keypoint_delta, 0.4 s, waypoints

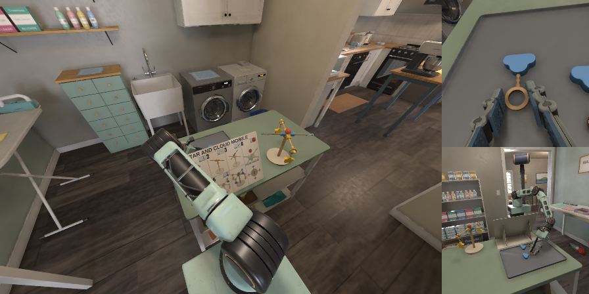R -135 740 729, 52 65 56, 73 1 -68, 35. Base. Head -27 44. Camera 1589, 0 70 72, 100 0 0

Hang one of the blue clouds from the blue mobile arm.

R515367518511500490489500510 B500500500
